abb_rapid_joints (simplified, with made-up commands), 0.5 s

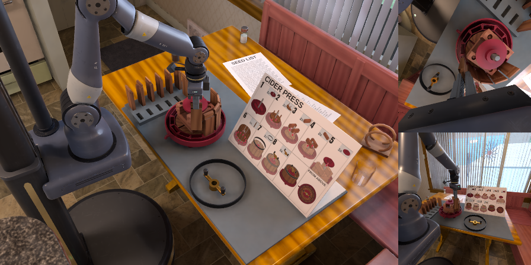R joints 10 23 102 0 55 -159, 428 -67 973, 0 0 -100, 52 86 0, 7. Torso joints 513. Base. Camera -15 -916 1862, 32 60 -73, 88 -48 0
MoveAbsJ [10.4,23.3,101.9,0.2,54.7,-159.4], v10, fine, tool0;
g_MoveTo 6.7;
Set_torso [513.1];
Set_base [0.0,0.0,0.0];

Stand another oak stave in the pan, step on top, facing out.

MoveAbsJ [10.4,27.0,103.5,0.2,49.7,-165.7], v80, fine, tool0;
g_MoveTo 0.0;
Set_base [-0.2,0.0,0.0];
